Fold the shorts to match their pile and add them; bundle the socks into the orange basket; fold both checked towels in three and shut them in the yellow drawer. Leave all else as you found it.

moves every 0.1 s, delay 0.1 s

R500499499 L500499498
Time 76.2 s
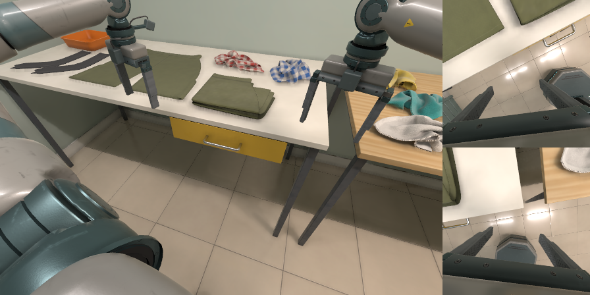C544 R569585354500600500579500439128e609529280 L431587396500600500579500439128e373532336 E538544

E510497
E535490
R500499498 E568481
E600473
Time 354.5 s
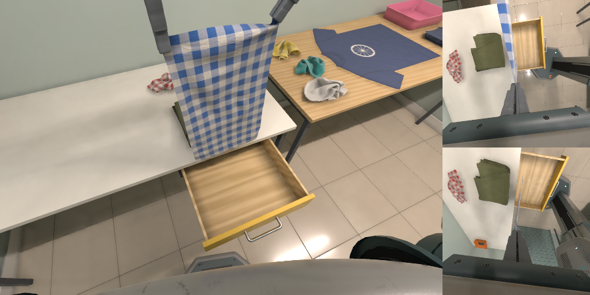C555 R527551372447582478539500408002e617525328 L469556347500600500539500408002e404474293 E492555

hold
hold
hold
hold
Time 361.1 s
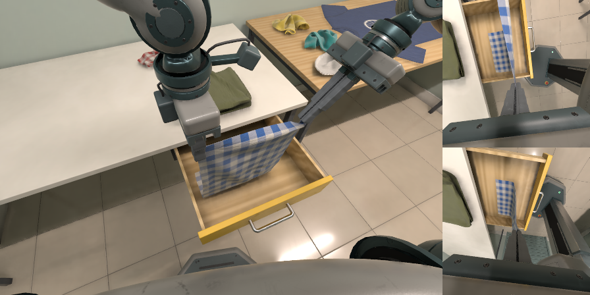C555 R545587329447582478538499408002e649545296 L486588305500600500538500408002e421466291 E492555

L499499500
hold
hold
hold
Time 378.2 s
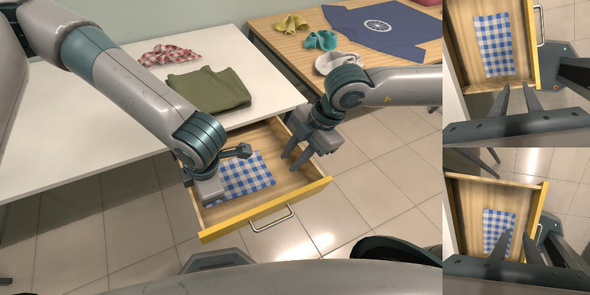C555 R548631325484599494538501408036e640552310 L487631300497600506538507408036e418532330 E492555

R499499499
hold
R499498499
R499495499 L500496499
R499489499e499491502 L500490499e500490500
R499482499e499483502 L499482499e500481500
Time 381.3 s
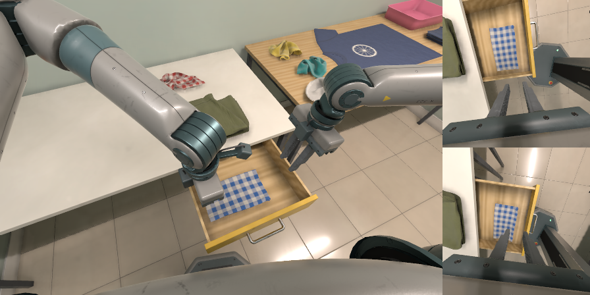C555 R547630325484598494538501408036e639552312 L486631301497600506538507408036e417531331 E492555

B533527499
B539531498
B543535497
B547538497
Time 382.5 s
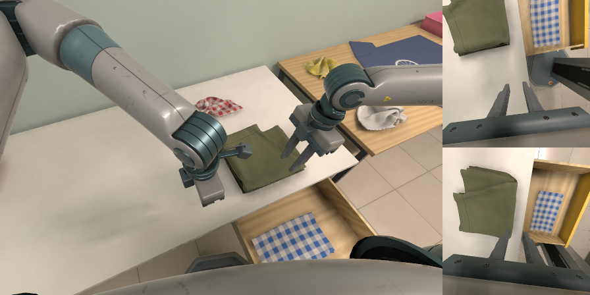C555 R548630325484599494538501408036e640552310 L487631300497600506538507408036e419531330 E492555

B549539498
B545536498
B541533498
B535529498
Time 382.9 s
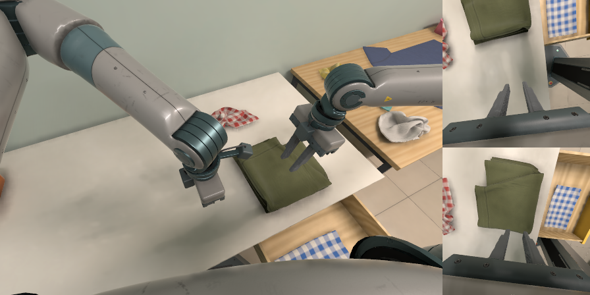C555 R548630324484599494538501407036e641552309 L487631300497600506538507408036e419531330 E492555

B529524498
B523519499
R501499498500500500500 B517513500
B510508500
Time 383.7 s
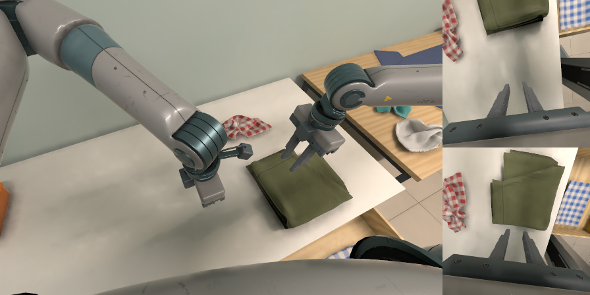C555 R548630325484599494538500408036e640552310 L487630300497600506538507408036e419531330 E492555

hold
hold
hold
hold
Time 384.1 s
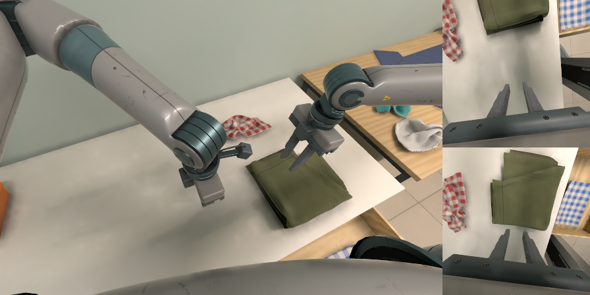C555 R548631325484599494538500408036e640552310 L487631300497600506538507408036e419531330 E492555

hold
E501497
E502483
E504466
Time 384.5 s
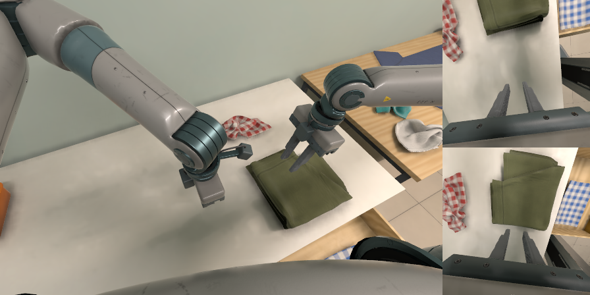C554 R548631325484599494538500407036e640552310 L487631300497600506538507408036e419531330 E492554

E504460
hold
hold
hold
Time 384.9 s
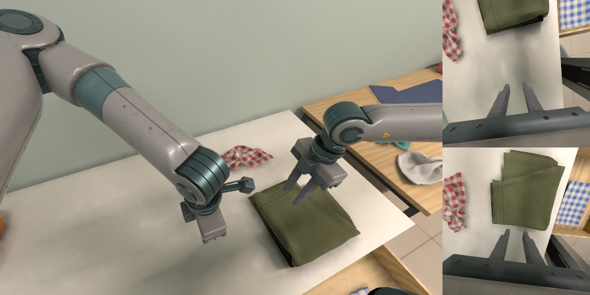C547 R549633322484599494536500407036e641555306 L488634298497600506537507407036e420534330 E493546

hold
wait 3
R497499502500503500500 L498499502501500498500
R495499506499507499500 L496499506501500497500
R491499512499512499500 L494499511502500495500
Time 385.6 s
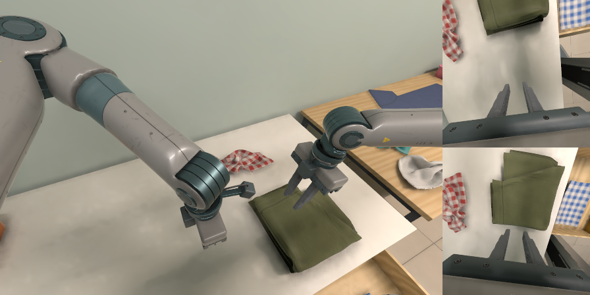C546 R549634323484598494535500406036e641555307 L488634299498600507536507407036e418534329 E493546

R489499516498516498500 L493499515502500493500
R487500520498520498500 L492499519503500491500
R486500522498522498500 L492499521504499490500
R485500522499523498500 L491498521504499490500
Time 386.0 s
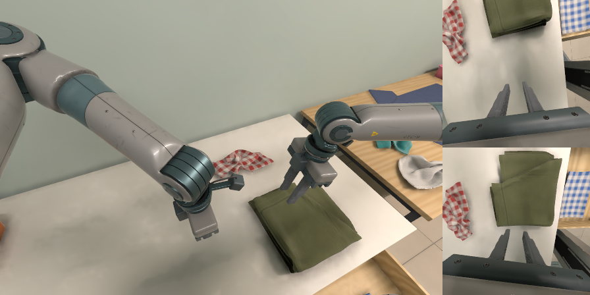C546 R546634328485599495519498402036e638555310 L486633304505600509537506407036e410535328 E493546

R486500523499524497500 L491498520504499490500
R486500522498524497500e481497520 L491497520504500490500
R486500522498524498500 L492497520504500489500
R486500522498524498500 L492497521504500489500
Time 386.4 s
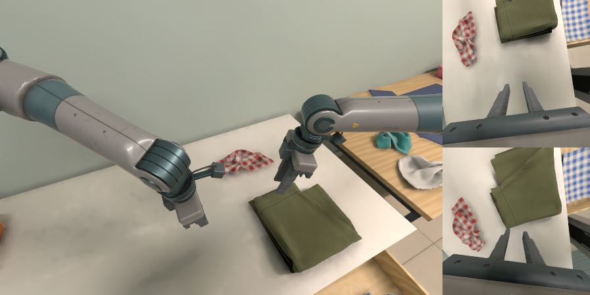C546 R542634336486599496491495401036e632555317 L483633311517598513539506408036e395538323 E493546

R486501522498523498500 L492497520504500489500
R486501522498523498500 L492496519504500490500
R487501521498523498500 L492496518504499490500
R487501520498524497500 L493495517504499490500e466510479
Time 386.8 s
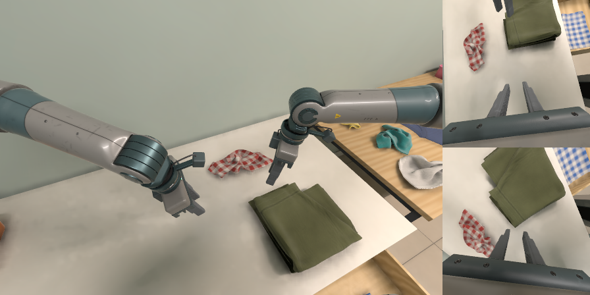C546 R537634345488599497460492409036e624555324 L481632319530594518539505408036e379543314 E493546

R488502520498524497500 L493496516504499489500e468510478
R487502520499524497500 L494496516504500489500
R488502520499524498500 L493496515504500489500
R488502520499524498500 L494495514504500490500
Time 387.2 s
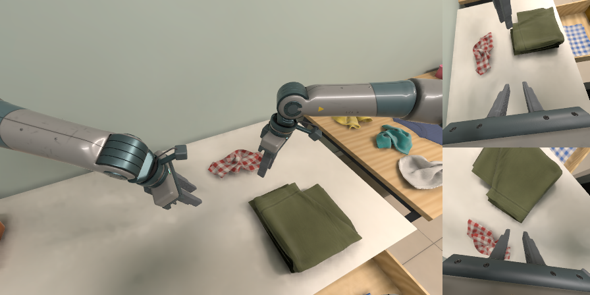C546 R532636352491600497435492425036e618555329 L479631325542588522540504409036e368547307 E493546

R489501519498523498500 L494494513504499490500
R489501519498523498500 L495495512504499490500
R489502519498523498500e481498512 L495495512504500489500
R489502519499524498500 L494495511504500489500
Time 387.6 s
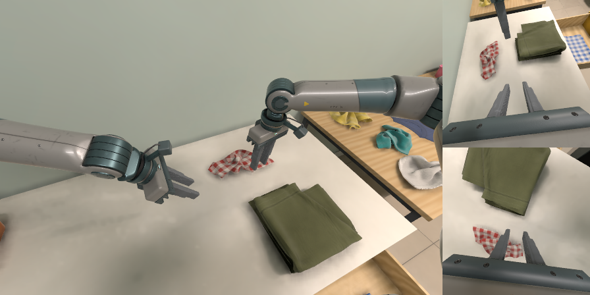C546 R529637359492600497416492446036e612556333 L477629330552581526541503409036e360551299 E493546

R489502519499524498500 L494494510505500488500
R489503518499524498500 L495493510505500488500
R490503517500524499500 L496493509505500488500
R490504517500524499500 L496493509505500488500
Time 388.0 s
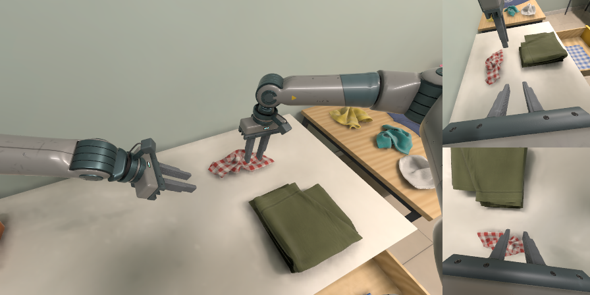C546 R525637366494600497404493473036e606555336 L475627334563572530541502409036e353556291 E493546

R490505518500524499500 L496493509506500488500
R490506518500524499500 L496492509506500487500
R490506517500524499500 L496492508505501487500
R491507517500524499500 L495492508505501487500
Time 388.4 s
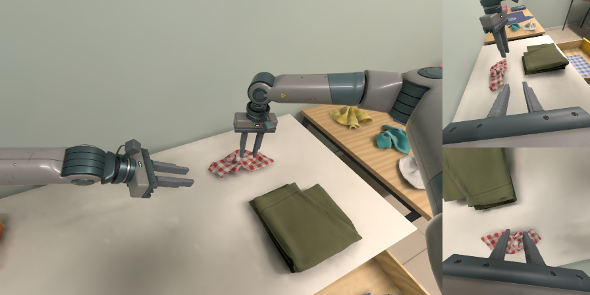C546 R521639372495600498400495502036e600557339 L473625338572560534542502409036e348560284 E493546

R491507517500523499500 L496492508505501487500
R491508517500523499500 L496491508505500488500
R491508516500524499500 L496490507505500488500
R492509516500524499500 L496490506505500488500
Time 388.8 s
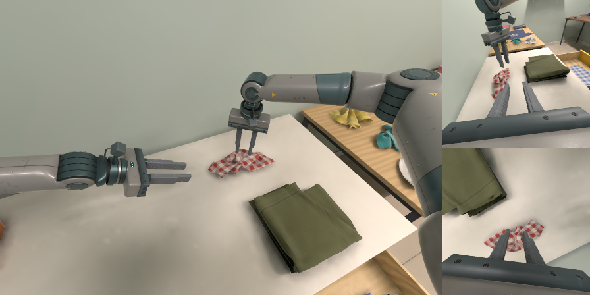C546 R518642379496600499405496530036e594559341 L471622341581546537541501409036e346562279 E493546

R492509516501524499500 L497491505505500487500
R492510516501524499500 L497491505506500487500
R491510515500524499500 L496490505506500487500
R492511515500524499500e478506506 L496489505505501488500
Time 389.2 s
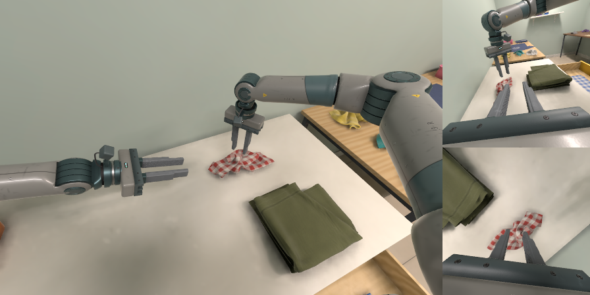C546 R515646385497600500417497556036e589562343 L470619343587531539541500409036e344566276 E493546

R492511515500523499500 L496489504505501488500
R493511515500523498500 L497489503505501488500
R493511514500523499500 L498491502505500488500
R494510512500523499500 L497490502505500488500
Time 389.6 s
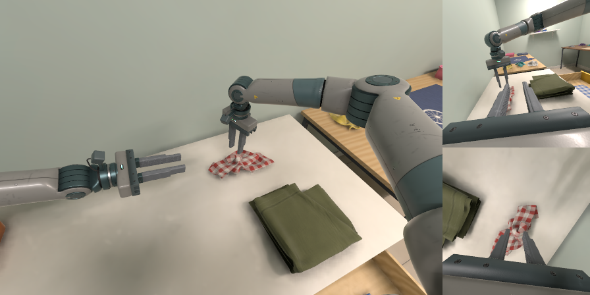C546 R512650389498600500434499575036e583564344 L469617345590518539540500408036e344568276 E493546

R494510511500521499500 L498490501505500489500
R496508509500516499500 L498491500504500491500
R497505507500512499500 L499493500503500494500
R499502503501507500500
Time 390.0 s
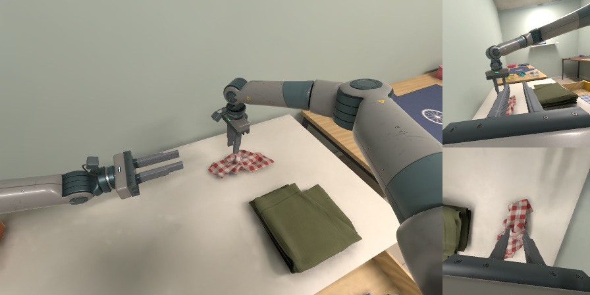C546 R510654394500600499456501590036e576567345 L467614346592502540540500408036e345573274 E493546

L501498499501500498500
hold
R501499499500500500500
hold
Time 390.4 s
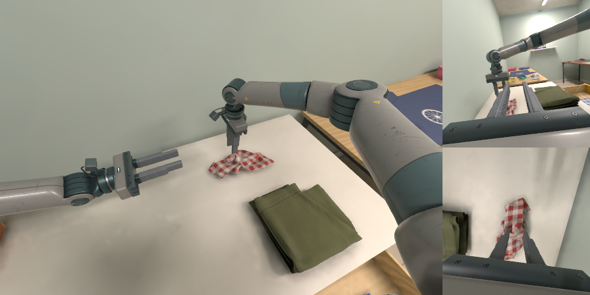C546 R509655395500600500460500592036e576567345 L467613346592500540540500408036e345573274 E493546

hold
hold
hold
R502499499 L502498499
R503499499 L504498499
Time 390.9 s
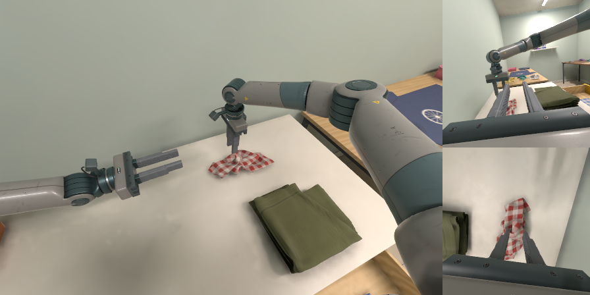C546 R509655395500600500460500592036e576567345 L467613346592500540540500408036e345573274 E493546

R504499499 L504498499
hold
hold
hold
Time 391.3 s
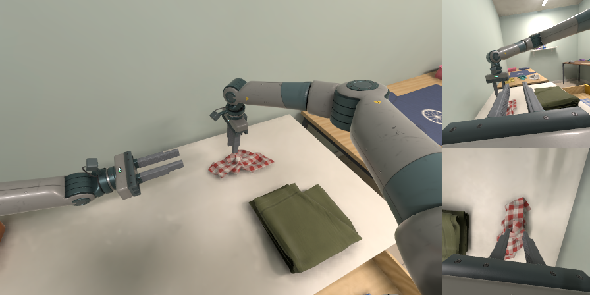C546 R510655395500600500460500592036e576567345 L468613346592500540540500408036e345574274 E493546

R494503500
R487508501500500500503
R476516503
R469521504 L501499499
R464524505
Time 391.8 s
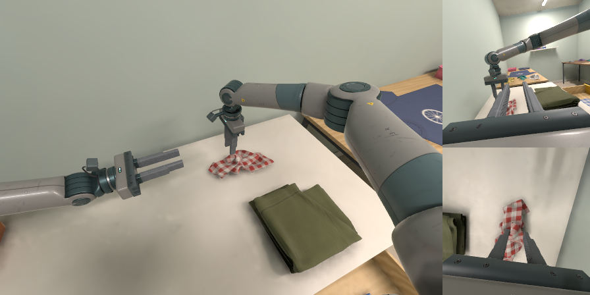C546 R504659396500600499460501592039e568570346 L468613346592500540540500408036e345574275 E493546

R464523505501500500500
R470520504
R477514503
R487508501
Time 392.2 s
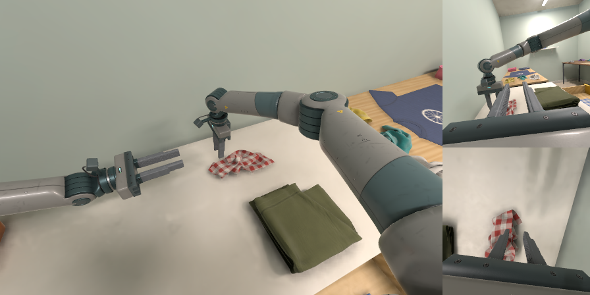C546 R494666397500600499460501592039e558575346 L468613346592499540540500408036e345574274 E493546

hold
hold
R501499499
hold
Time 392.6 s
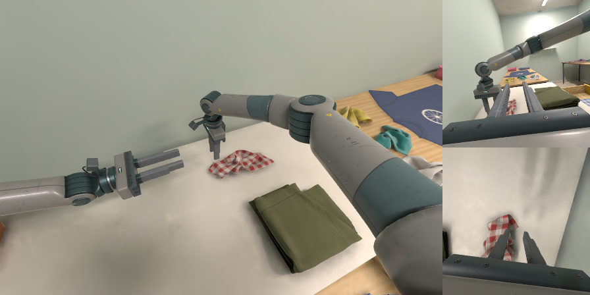C546 R490668398500600500460500592039e553576345 L468613346592500540540500408036e345574275 E493546

hold
R500501500500501500500
R500503501500502500500
R499507501500503500500
R498509502500504500500
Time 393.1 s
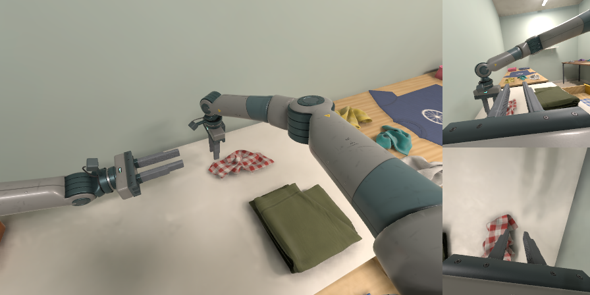C546 R490670399500600500462500593039e552577345 L468613346592500540540500408036e345574275 E493546

R498512502499505500500
R498513501499505500500
R499515500499505500500
R499516499500505500500
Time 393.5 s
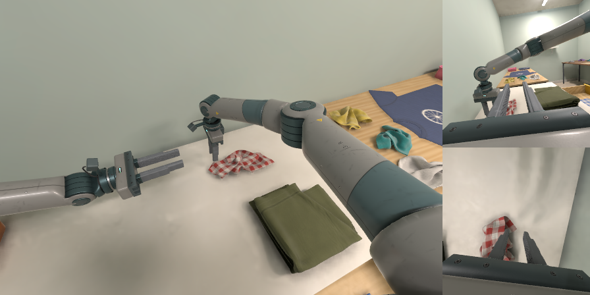C546 R489674399500600498467502595039e548581344 L468613346592500540540500408036e345574274 E493546

R501517499500505500500
R501516497500504499500
R501512496500503500500
R501508494500502500500
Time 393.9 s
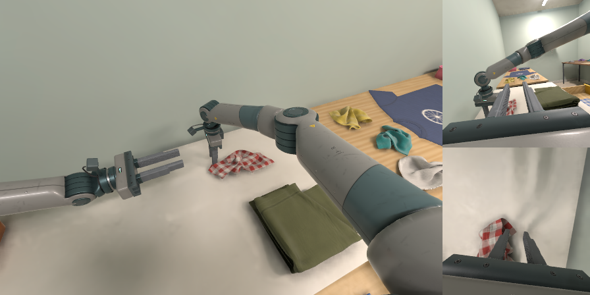C546 R488680399501600498472502596039e545584342 L468613346592500540540500408036e345574274 E493546

R504505491
R505503487500501500500
R505501487
R504500488
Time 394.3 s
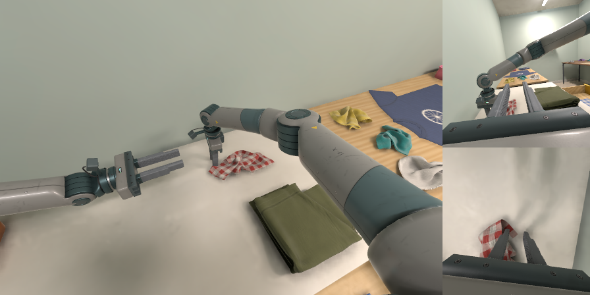C546 R489682396501600498474502596039e547585343 L468613346592500540540500408036e345574274 E493546

hold
hold
hold
hold
R502499496498500499491
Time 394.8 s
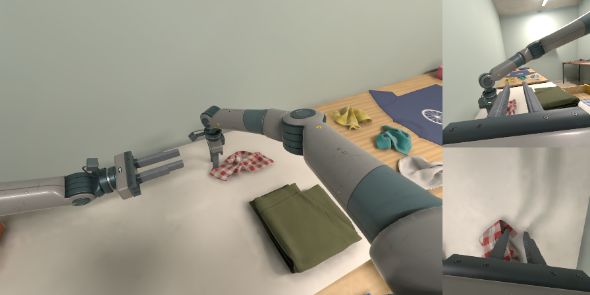C546 R490682394501600498474502596039e550585343 L468613346592500540540500408036e345574275 E493546

R502499494496500499484
R503499493495500498500
R502499493495500498492
R503499493495499498500
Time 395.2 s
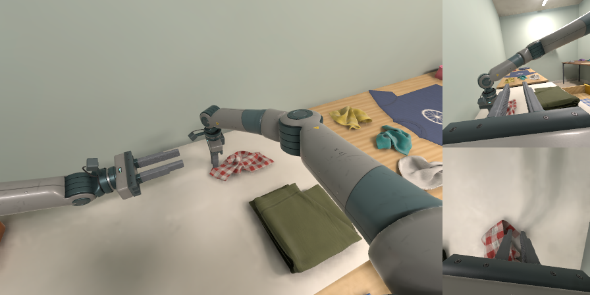C546 R490682393502600494474507596015e548585343 L468613346592500540540500408036e345574275 E493546

R503499493496500498500
R502499495497500498500
hold
hold
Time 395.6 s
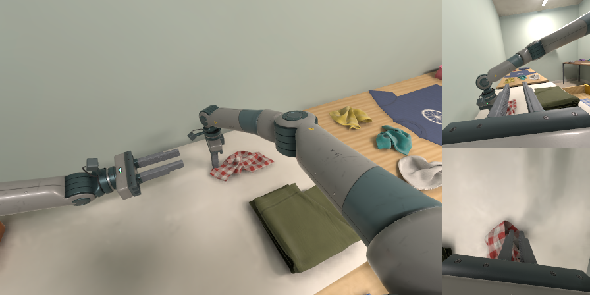C546 R491682391505599489474512596015e545586342 L468613346592500540540500408036e345574275 E493546

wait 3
R502498499
R503498499
hold
R502499499
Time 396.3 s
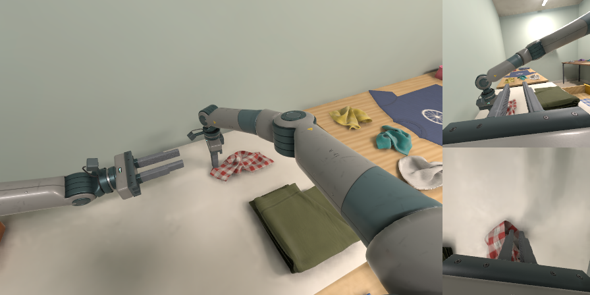C546 R491682391505599489474512596015e545586342 L468613346592500540540500408036e345574275 E493546

hold
hold
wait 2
R501501498
R501502498
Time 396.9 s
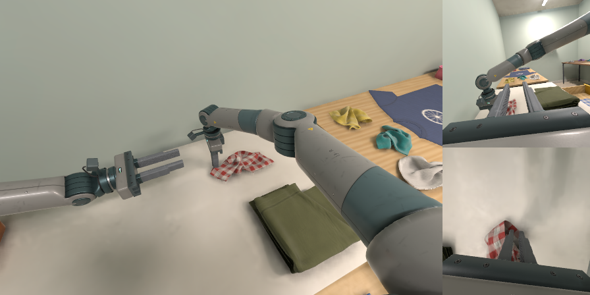C546 R491682391505599489474512596015e545586342 L468613346592500540540500408036e345574275 E493546

R502503498
R502502499
R502503498
hold
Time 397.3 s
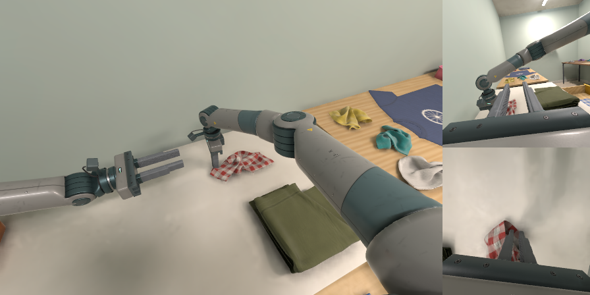C546 R491683391505599489474512596015e545586342 L468613346592500540540500408036e345574275 E493546

R502502498
R502502498500500500505
R502501497
R502501496500500500508
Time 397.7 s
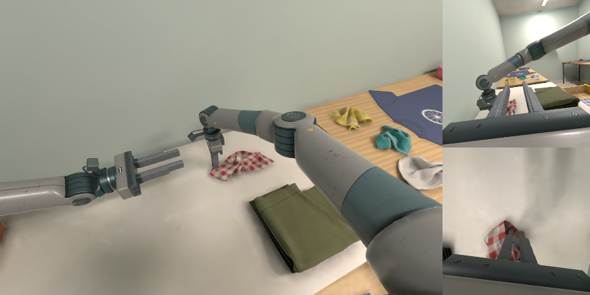C546 R491683391505599489474512596020e545586342 L468613346592500540540500408036e345574275 E493546

R503501495
R502501495499500500505
R502501494
R502501494499500500505
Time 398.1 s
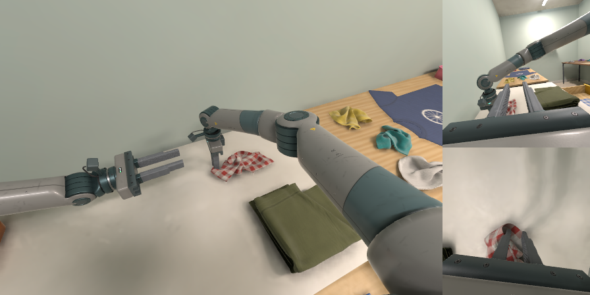C546 R491683390505599489474512596029e546586342 L468613346592500540540500408036e345574275 E493546

R502501494
R502501494500500500505
R502501494
R502501495
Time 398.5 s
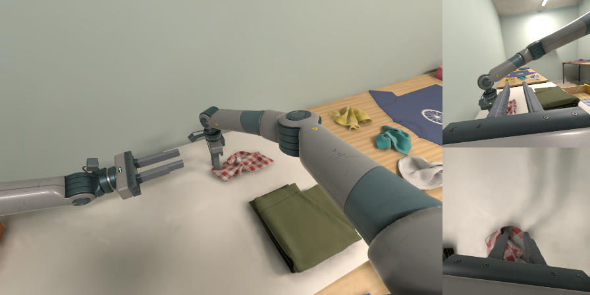C546 R492683389505599490474511596039e548586343 L468613346592500540540500408036e345574275 E493546

hold
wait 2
R502502498500500501500
R502503497502500501500
R502503497504500502500
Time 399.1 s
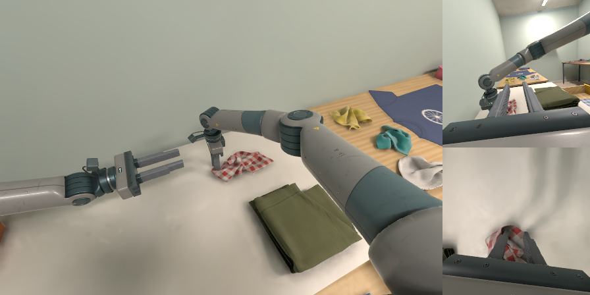C546 R492683389504599490474511596039e550586343 L468613346592499540540500408036e345574275 E493546

R502504497505500502500
R502503498505500502500
R502503498504499502500
R502503498503499502500
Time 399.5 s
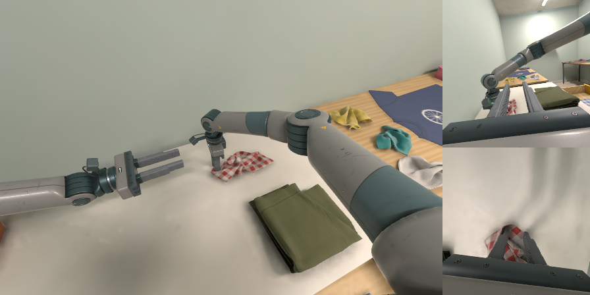C546 R492683389502600496474505596039e554585343 L468613346592500540540500408036e345574275 E493546

R502502498502500501500
hold
R501503498
hold
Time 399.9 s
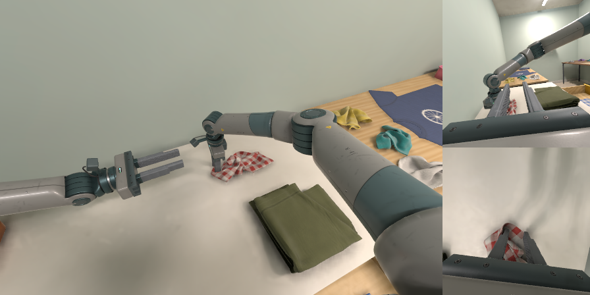C546 R492683389501600499474501596039e557585343 L468613346592500540540500408036e345574275 E493546

hold
R501503498499500500495
R501503499
R501503500499500500494
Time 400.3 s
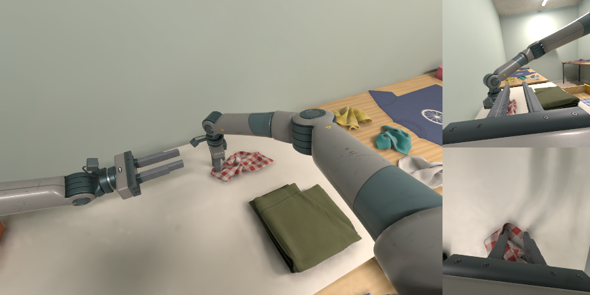C546 R492683389501600499474501596035e557585343 L468613346592500540540500408036e345574275 E493546

R501503501
R501503501500500500495
R500503502
R500503502500500500496
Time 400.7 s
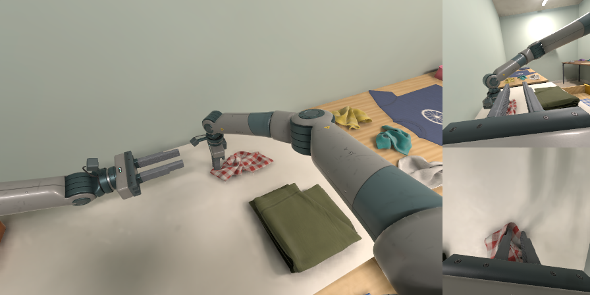C546 R492683390501600499474501596024e556585343 L468613346592500540540500408036e345574275 E493546

R500503502
R501503501500500500495
R501503501
R501503502500500500495
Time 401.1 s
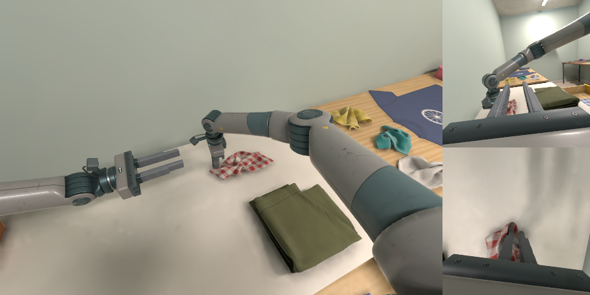C546 R491683391501600499474501596015e555585343 L468613346592500540540500408036e345574275 E493546

R501503502
R501503502500500500497
R501503502
R500503502500500500495
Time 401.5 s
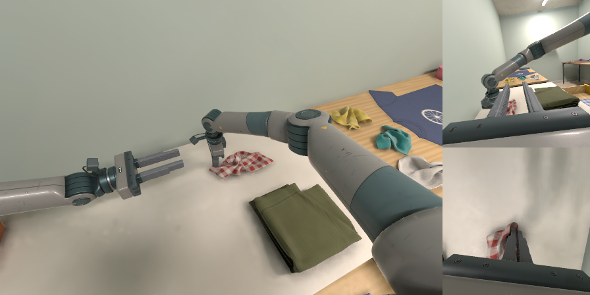C546 R491683392501600499474501596004e553585343 L468613346592500540540500408036e345574275 E493546

R500503502
hold
R501503500
hold
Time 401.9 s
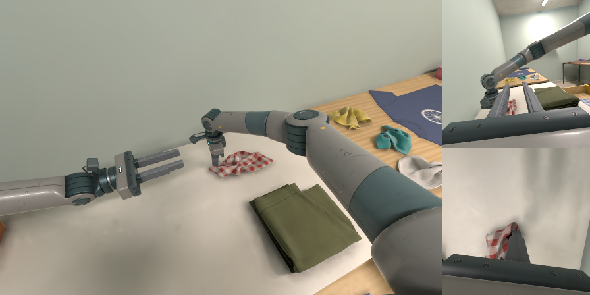C546 R491683393501600499474501597000e552586343 L468613346592500540540500408036e345574275 E493546

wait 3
R501498499
R501495499
R501489499
R501483499501499501500
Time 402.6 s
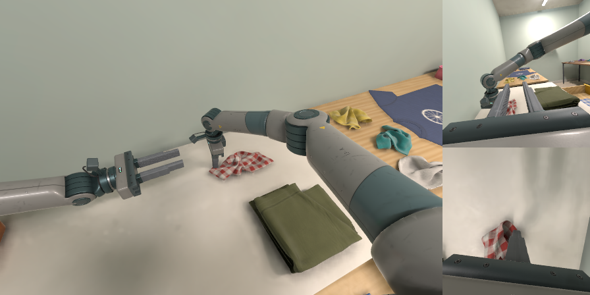C546 R491682393501600499474501597000e553585343 L468613346592500540540500408036e345574274 E493546

R501479498
R501478498
R501481499
R501486499
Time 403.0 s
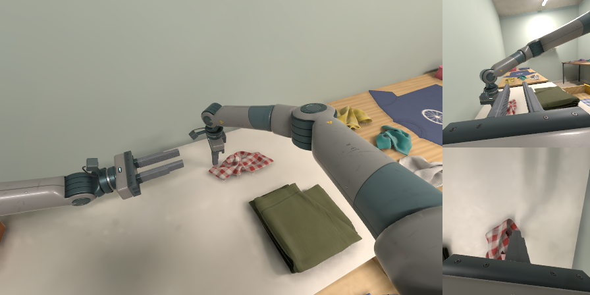C546 R491676393500600500473500596000e556582344 L468613346592500540540500408036e345574275 E493546

R501492499
hold
hold
R501498499
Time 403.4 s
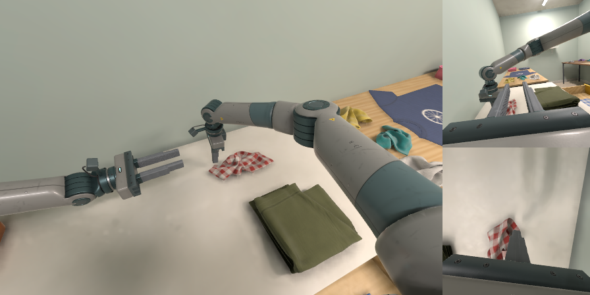C546 R491674393500600500473500596000e557580345 L468613346592500540540500408036e345574275 E493546

hold
R501498499500500500510
R502495499501499500508
R503490499501499500507
R505485499501498500500
